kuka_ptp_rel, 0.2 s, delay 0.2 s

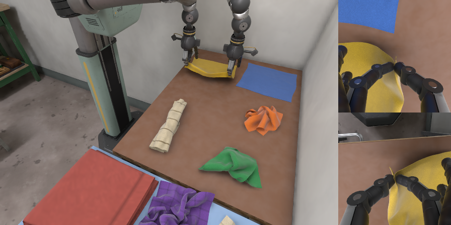R joints 100 -13 -108 96 -70 7 108, 374 133 877, 0 -1 -100, -1 100 -1, 0, tips 0 -8 146, 23 78 145, 0 9 146, -23 78 145. L joints 103 18 -123 81 -63 16 -116, 602 138 878, 1 0 -100, 1 -100 0, 0, tips 0 8 145, 23 -78 145, 0 -8 146, -23 -77 145. Torso joints 724. Base. Camera 725 -750 1429, -34 63 -70, 89 45 -2

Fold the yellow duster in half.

R: PTP_REL {A1 2.67, A2 2.74, A3 0.56, A4 4.44, A5 0.23, A6 0.24, A7 -0.20}
L: PTP_REL {A1 1.33, A2 -0.44, A3 1.42, A4 1.17, A5 -1.29, A6 -0.57, A7 3.65}
SET_torso({t1 1.2})
